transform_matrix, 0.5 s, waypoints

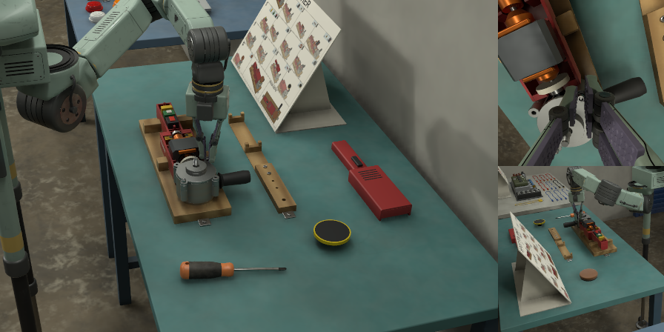R 529 -163 104, 0 0 -100, 92 -39 0, 8. Base. Camera 178 -1494 974, 26 79 -55, 95 -30 3
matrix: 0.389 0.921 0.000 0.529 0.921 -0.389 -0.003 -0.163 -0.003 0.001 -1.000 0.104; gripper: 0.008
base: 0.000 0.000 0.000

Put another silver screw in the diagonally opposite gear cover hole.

matrix: 0.871 0.492 -0.001 0.532 0.492 -0.871 -0.001 -0.165 -0.002 0.000 -1.000 0.104; gripper: 0.000
